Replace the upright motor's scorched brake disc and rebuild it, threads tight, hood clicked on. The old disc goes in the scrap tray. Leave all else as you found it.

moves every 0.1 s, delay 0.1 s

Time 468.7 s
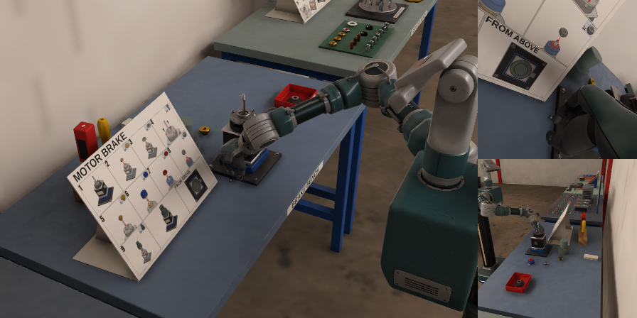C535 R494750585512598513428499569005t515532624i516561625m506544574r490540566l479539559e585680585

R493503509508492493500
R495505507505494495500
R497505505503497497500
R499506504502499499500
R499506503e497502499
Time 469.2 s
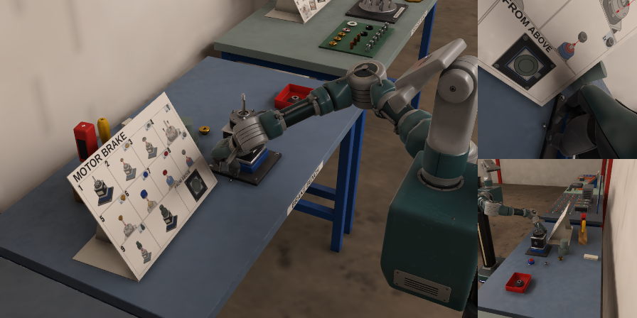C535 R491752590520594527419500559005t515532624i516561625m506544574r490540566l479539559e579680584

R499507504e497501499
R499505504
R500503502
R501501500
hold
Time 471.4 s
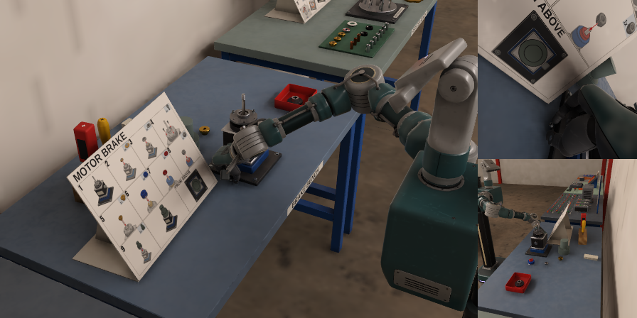C535 R491759593520594528419500559005t515532624i516561625m506544574r490540566l479539559e578683584

hold
hold
hold
R501499499
hold
R501499500
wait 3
Rt500505500i500496500
hold
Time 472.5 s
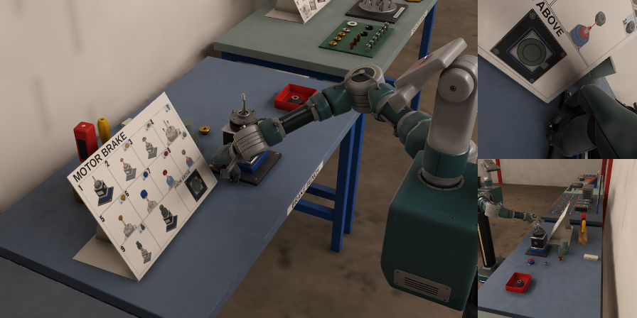C535 R492759594520594528419500559005t515532624i516561625m506544574r490540566l479539559e579683584

Rt500505500i501496500
Rt500503499i500497499m500500499r500500499
Rt500501500i500499500m500499500
Rt500502499i500498499
Ri500499500m500500498r500500498l500500499
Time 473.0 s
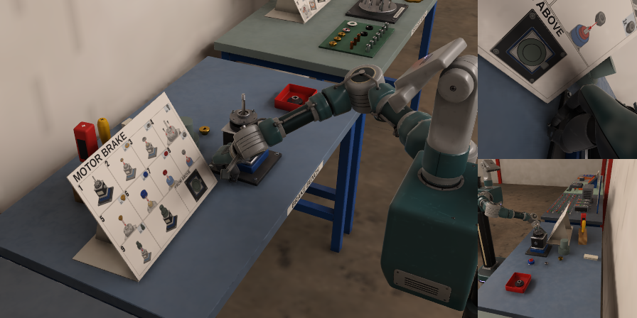C535 R492759594520594528419500559000t515538624i516556625m506544574r490540566l479539559e579683584

Rt500500501i500500501m500500501r500500501l500500501
Rt500501500i500499500m500500499r500500499l500501500
Rm500500499l500500499
Rt500499500i500501500m500500501r500500501l500500501
Ri500502501r500500501l500500501
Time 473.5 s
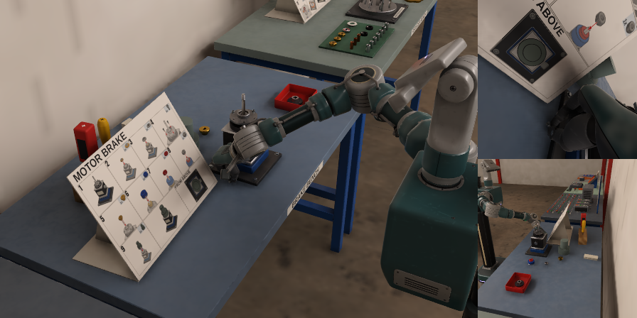C535 R492759594520594528419500559000t515540624i516554625m506543573r490540565l479540559e579683584

Rl500500501
hold
Rt500501500i500498500
R500499496499499501500t500504500i501495499
R499499493497496502500
R498499491495494503500t500501500i500498500
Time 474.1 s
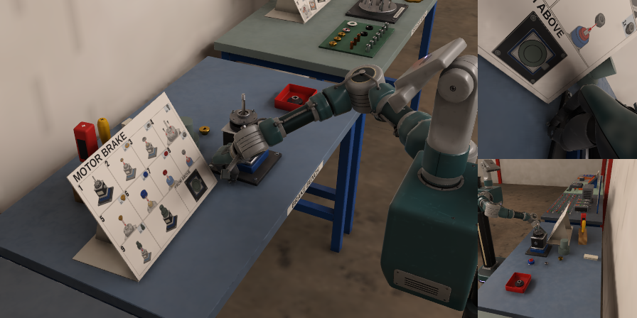C535 R491759593519594527418500558000t515540624i517553625m506543574r490540566l478539560e579683584

R498500490495494503500t500502499i500497499m500500498r500500499l500500499
R499500489494493503500m500500497r500500498l500500498
R500499489494492503500t500502499r500500497
R501499490494491504500m500500498l501500498
R501499490494491504500
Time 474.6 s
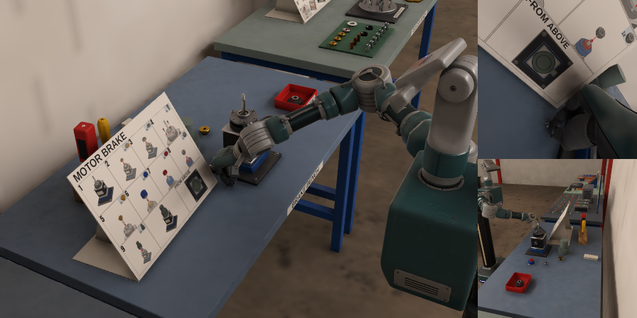C535 R490759588511598519412501547000t515541624i517551625m506543572r490540564l478539558e584683585

R501499489493490503500
R501499489493490503500m500500499
R502500490494491502500
R503500490495493502500
R502499489496493502500
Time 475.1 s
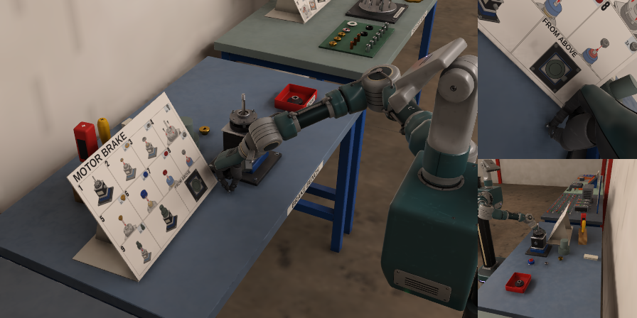C535 R490759583504600509405501531000t515541624i517551625m507543570r490540563l479539557e590684587

R502499489496494502500
R502500490497495501500
R503500489497496501500
R503500489497496500500e502496501
R503499489497496500500
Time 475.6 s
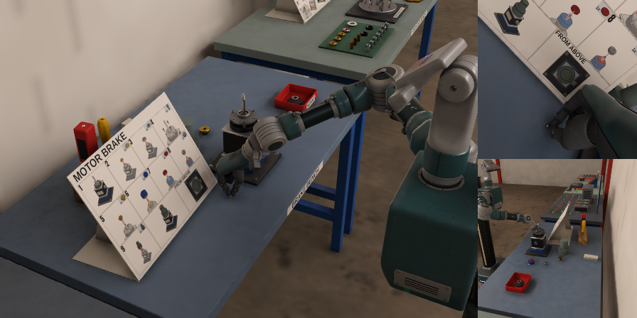C535 R491759577500600502402500522000t515541624i517551625m507543570r490540563l479539557e593684587

R502499492498497500500
hold
hold
R500500498500504500500
R500500497500508500500
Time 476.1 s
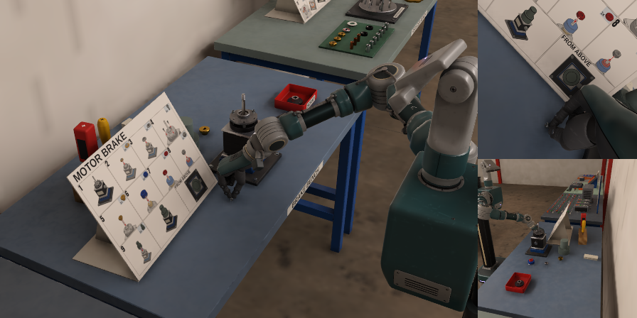C535 R492759575500600500402500519000t515541624i517551625m507543570r490540563l479539557e593683587

R500500495500513500500
R500499494501517500500
R500499493501519500500
R499500492500519500500
R499500493500520500500
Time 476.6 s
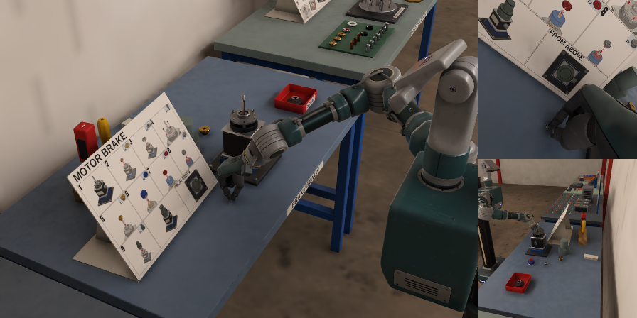C535 R492759572500600500411500545000t515542624i517551625m507543570r490540563l479539557e590685587

R499500493500520500500
R498500493500519500500
R498500493500519500500e480500494
R497500494500520500500e481501494
R497499494500520500500e480502493
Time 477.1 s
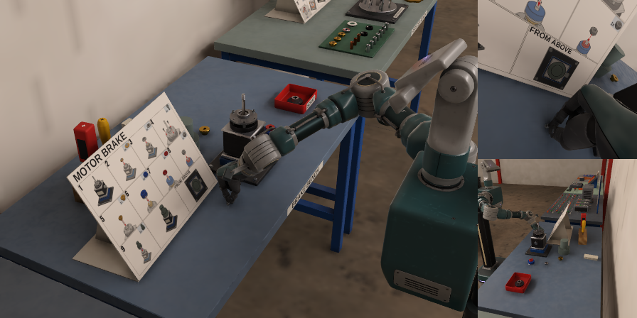C535 R491759570500600500432500573000t515542624i517551625m507543570r490540563l479539557e582687585

R497500494500520500500
R496500494500519500500
R496500494500519500500
R496500494500520499500
R496500495500520499500
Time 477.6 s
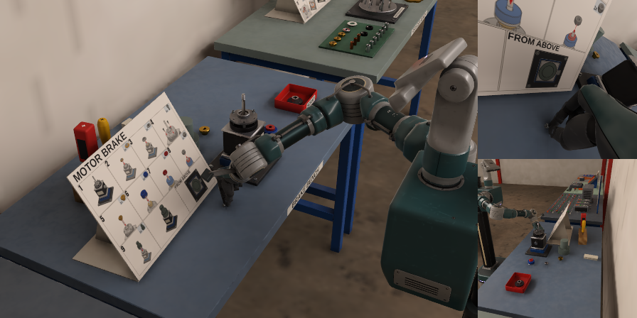C535 R489759567500600500463500593000t515542624i517550625m507543570r490540563l479539557e572689581

R495500496501519500500
R495500497501519500500e480504488
R494500496500520500500e479501487
R494500496500520500500e481503487
R495500497500519500500
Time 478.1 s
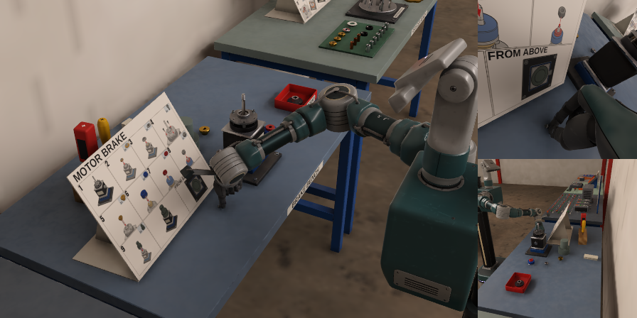C535 R486759565500600500498500600000t515542623i517550625m507543570r490540563l479539557e561691575

R495500498500518500500
R495500498500517500500
R496500498500514500500
R498500499500510500500
R499500499500505500500
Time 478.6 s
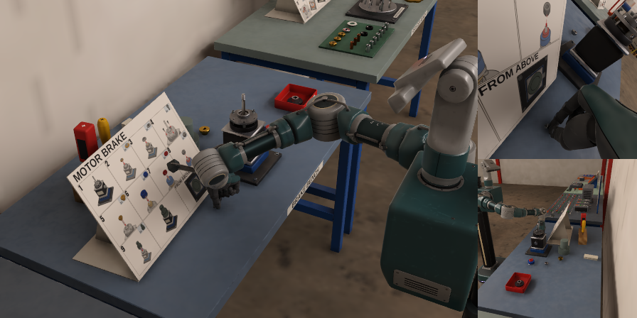C535 R483759565500600500528500596000t515542623i517550625m507543570r490540563l479539557e553693569

hold
hold
Ri500499500
Rt501499501i500502501m500500501
Rt500494501i499507501m500500503r500500502l500500502
Rt500491501i498510501m500500504
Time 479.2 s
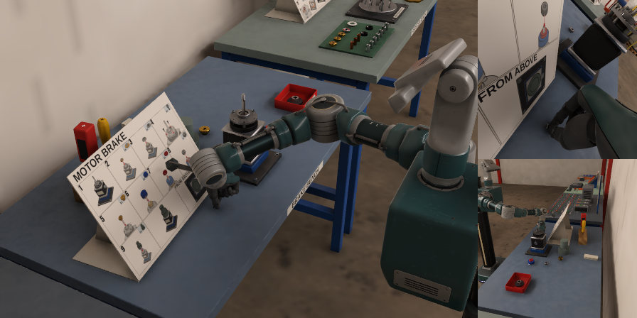C535 R483759565500600500530500595000t515542624i517551625m507543571r490540563l479539557e552694568

Rt500491500i498510500r500500502
Rt500492500i499509500r500500502l500500501
Ri499507500l500500501
Rt500496500i499505500
R501499499t501500500
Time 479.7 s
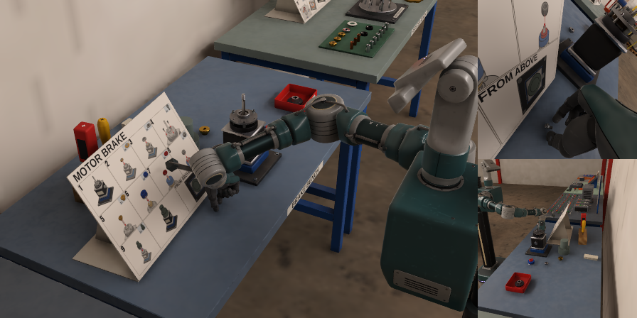C535 R483759565500600500530500595007t515531624i515562625m507543574r490540566l479539559e552694568

R501496499t500504500i500499500m500500498r500500498l500500499
R501492499i500497500m500500497l500500498
R502487498r500500497
R505484496m500500498l501500498
R509482494t500499500i500501500m500500503r500500502l501500502e504485505
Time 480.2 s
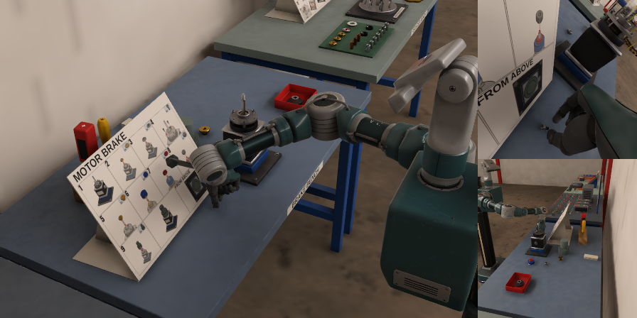C535 R483756565500600500530500595002t515535624i516561625m507543572r490540564l478539558e553693568

R512481492t500498500m500500502r500500502l500500502e505478506
R512481492m499500502l500500502e504476505
R511484493i500500501r500500501
R507491496m500500501
hold
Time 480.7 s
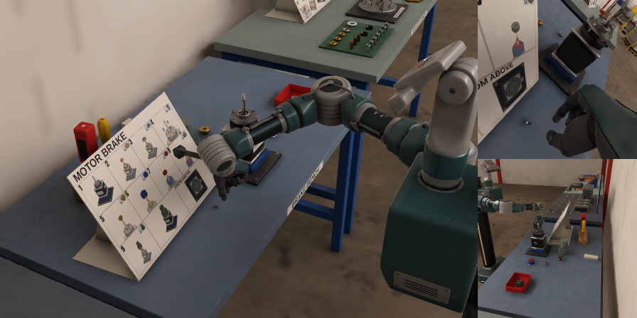C535 R489747562500600500530500595005t515533624i516562626m506543574r490540566l479539560e555683571

hold
R500499498
R500499498
Rt500495501i499506501
Rt500482503i499513502
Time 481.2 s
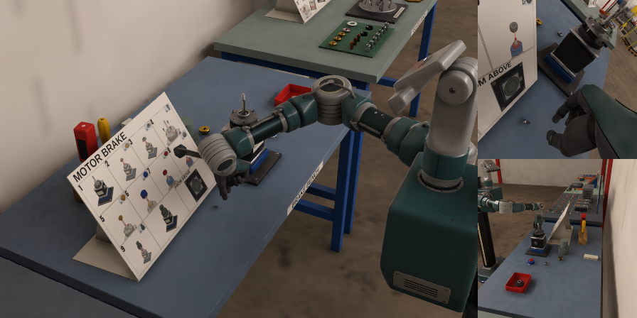C535 R489747562500600500530500595005t515533624i516562626m507543574r490540566l479539560e555683571

Rt500471502i498532500
Rt501464499i499531499
Rt500472497i500522498
Ri501513497
Rt500493498i501509498
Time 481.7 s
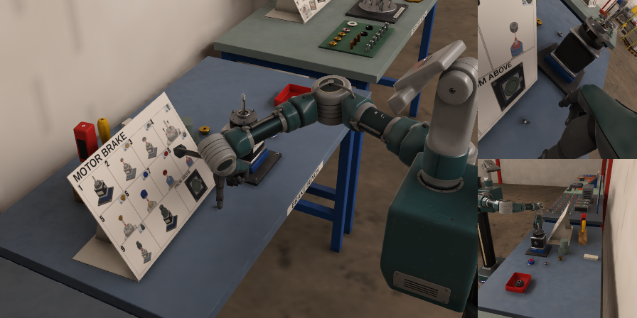C535 R489747562500600500530500595063t515492624i514598626m507543574r490540566l479539560e555683571

Ri501506498
hold
Rt500502500i500493501
R500499499500496500500t500508501i500487501
R500499499500492500500t500513501i500484496e503491502
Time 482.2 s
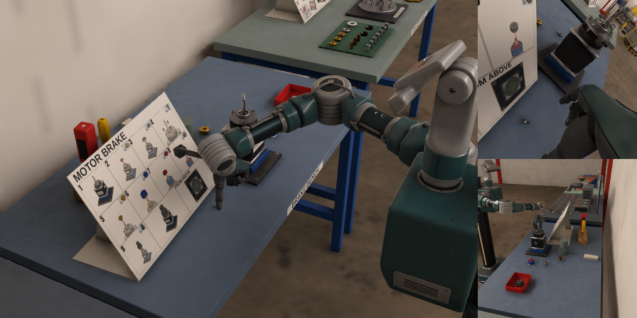C535 R489747562500600500530500595067t515490623i515600625m507543574r490540566l479539560e555683571

R501498499501487500500t500513499i500486490
R501498499501484500500t500512493i501487483
R501500499500482500500t500512486i501489487
R500498499500481500500t500511484i501490493
R500498499500481500500t501510489i501490499
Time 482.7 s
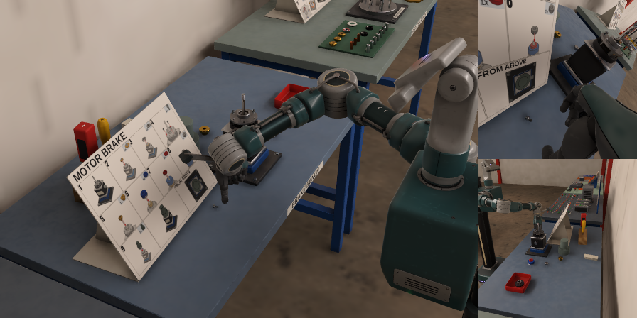C535 R489747562500600500503500600034t516511614i516576608m507543574r490540566l479539560e559680574

R500498499500481500500t501512495
R500499499500480500500t501510498i500495500e514495508
R500499499500480500500t501507500i500499500
R501499499500481500500t499497499i500499499m500500498r500500499l500500499
R500498499500481501500t499496500i500498500m499500500r499500500l501500500
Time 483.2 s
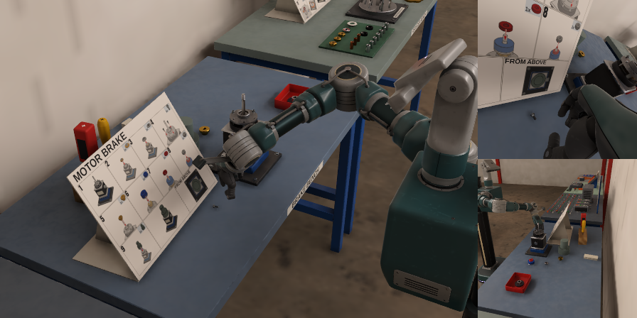C535 R489746562501600500468500595015t517525607i517568608m507543574r490540566l479539560e566678578

R500499499500481501500t500502500l500500501
R500499499500481500500t501504500m500500501l500500501
R500499499500481500500t501504500i500499500e516497507
R500499499501481500500
R500499499501481500500i500498499m500500499r500500499l500500498
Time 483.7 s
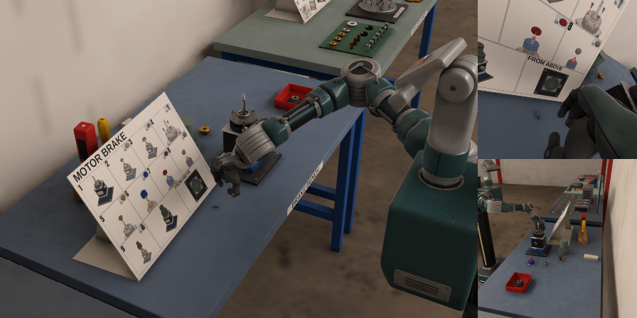C535 R488746562500600500437500578014t517526606i517566608m506543574r490540566l479539560e575677582

R499500499500481500500t500501500i500499500m500501500r501500500l500500499
R499499499500480501500i500498499
R499500499500480501500m500500499r500500499l501500499
R500500499500481500500t500502500i500501500m500500501r500500501l501500501
R499500500500481500500i500501501m500500501e511497503
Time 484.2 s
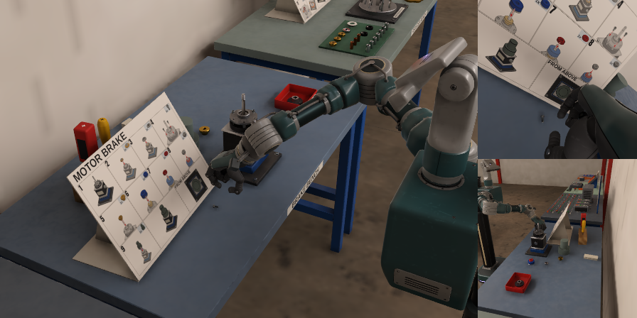C535 R488746562500600501414500550012t517527607i518564607m506544573r490540565l479539559e582677585

R499500500500481500500r500500501l500500501
R499500499500481500500
R499501499500481500500
R498501500500481500500
R498501500500481500500
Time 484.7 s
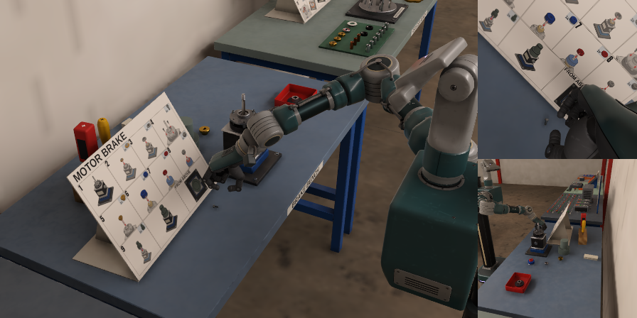C535 R487747562500600500402500518010t517529607i518565608m506544574r490540566l479539560e587677586

R498501499500481500500
R498501499500480500500
R498501500500480500500
R498502500500480501500
R498502499501480501500
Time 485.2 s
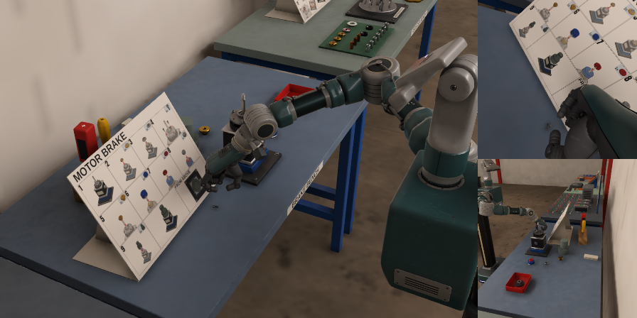C535 R486747563500600500402500483010t517529607i518565608m506544574r490540566l479539560e588678586

R498502499501480500500
R497502499500481500500
R497503500500481500500e489509498
R497503500501480500500
R496502500501480500500
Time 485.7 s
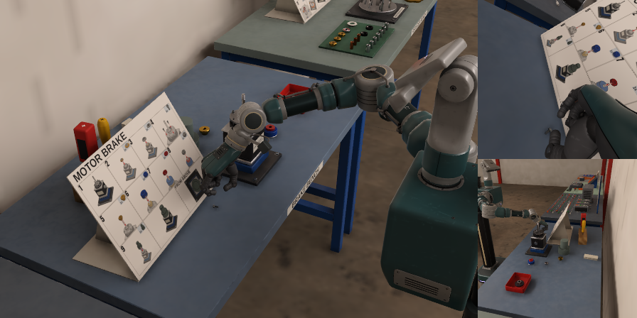C535 R484749563500600500414500450010t517529607i518565608m506544574r490540566l479539560e584683585

R496503500500480500500
R496504501500481500500
R496504501501481500500
R496503500501480500500
R495504500500480500500
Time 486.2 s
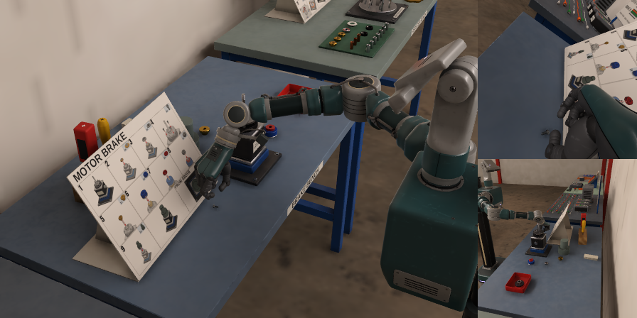C535 R482751564500600500437500423010t517529607i518565608m506544574r490540566l479539560e576689583

R495504500500481500500
R496504500500483500500e477503488
R497502500501487500500
R498501500501491500500
R499500499500495500500
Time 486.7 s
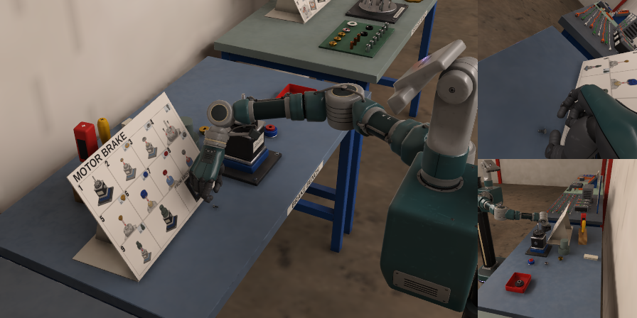C535 R479753565500600500462500407010t517529607i518565608m506544574r490540566l479539560e565691577

hold
hold
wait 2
R501501499501497500500
R501504500501493500500
R500507500500489500500
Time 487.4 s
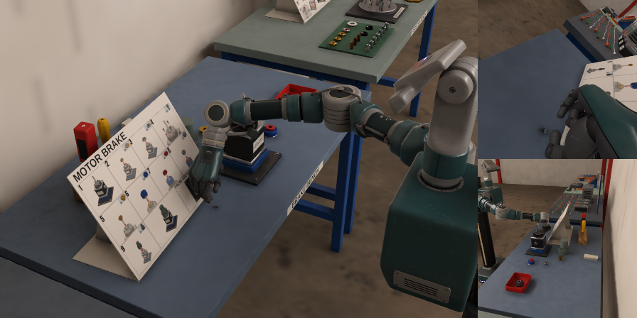C535 R479754565500600500468500405010t517529607i518565608m506544574r490540566l479539560e563692576

R500508499500487500500
R500508499500488500500
R501507499501490500500
R501506499501493500500
R501506499
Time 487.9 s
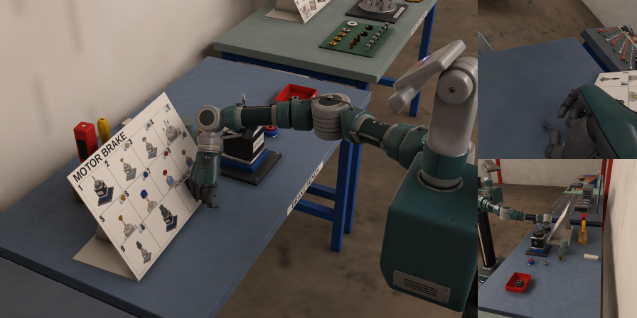C535 R479758565500600500487500401010t517529607i518565608m506544574r490540566l479539560e556695571

R501507499500499500500
R501507499
R501505499
hold
hold
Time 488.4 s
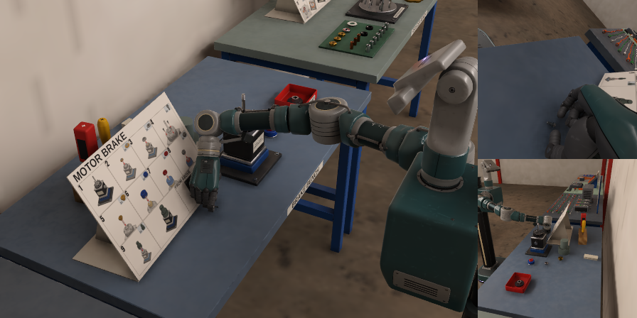C535 R479762565500600500489500401010t517529607i518565608m506544574r490540566l479539560e555697569

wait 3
R500500499
R500501499
R501502498
R501502498
hold
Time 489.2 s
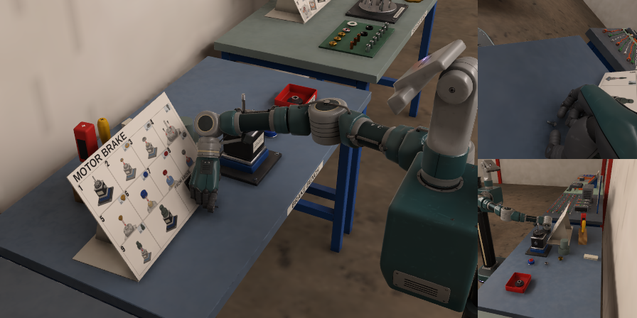C535 R479762565500600500489500401010t517529607i518565608m506544574r490540566l479539560e554697569

R501501498
R501502498
R501502499
R500502499
R501502499
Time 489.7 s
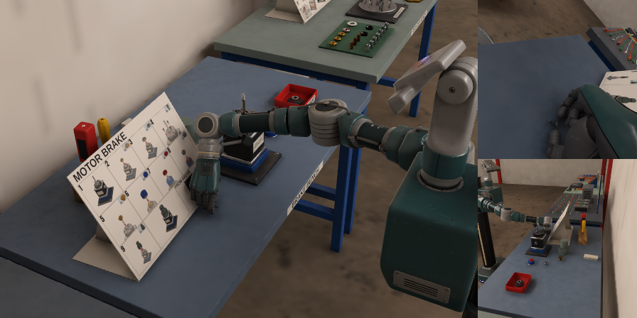C535 R479763565500600500489500401010t517529607i518565608m506544574r490540566l479539560e554698569

R501502498
R501501499
R501502499
R501503499
R501499499
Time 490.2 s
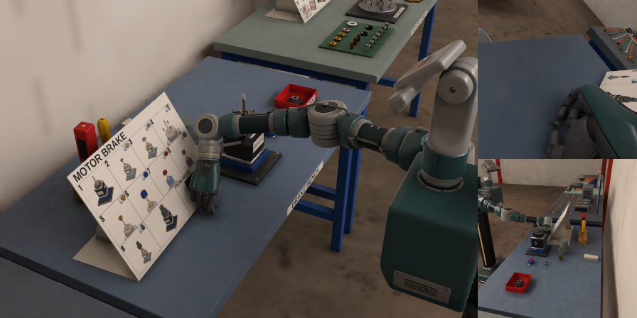C535 R479764565500600500489500401010t517529607i518565607m506544574r490540566l479539560e554698568

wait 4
Ri499500500
hold
R501499497
hold
R500499496
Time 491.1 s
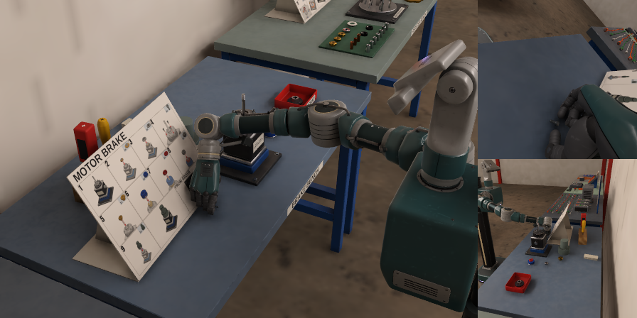C535 R479764565500600500489500401010t517529607i517565608m506544574r490540566l479539560e554698569

hold
hold
R501500498
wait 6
R502500498
hold
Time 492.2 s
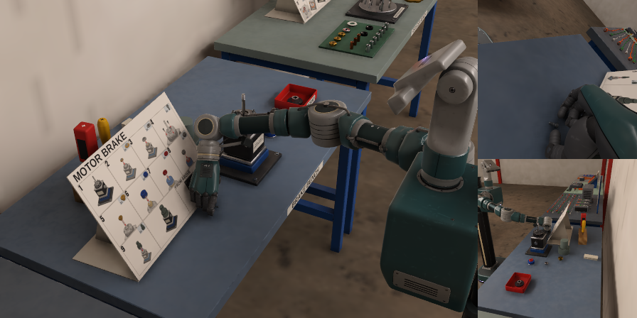C535 R479764564500600500489500401010t517529607i517565608m506544574r490540566l479539560e554698569

R501500499
hold
Rt501505500i501495500
hold
Rt500504500
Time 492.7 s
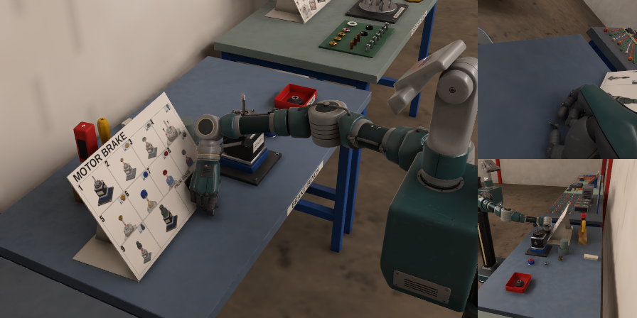C535 R479764564500600500489500401009t517530607i518564608m506544574r490540566l479539560e554698569

Rt500502500i500495501
hold
Rt500502500i500495500
R501501499t500502500i501495500
Rt500503500i501495500
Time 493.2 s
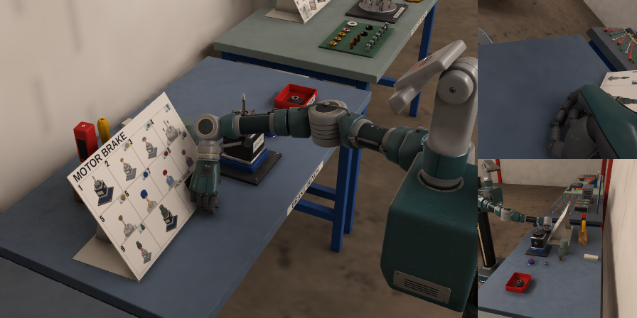C535 R479764564500600500489500401001t518535607i518557608m506544574r490540566l479539560e554698569

Rt500500499i500499499m500500499r500500499
R501500499t500501498i500499498m500500497r500500497l500500497
hold
R501500499t501504498i501497499m500500497r500500497
Rm500500497r500500497l501501498
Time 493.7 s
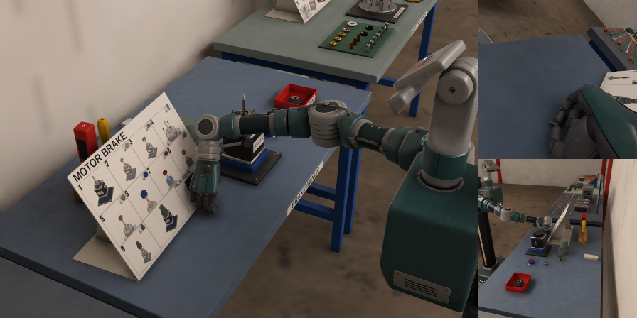C535 R479764564500600500489500401000t517535606i519555607m506544572r490540564l479539557e554698569

Ri500497500m500500497r500500497l501501498
Rm500500497l500501498
Rm500500497r500501498l500501498
R501501498
hold
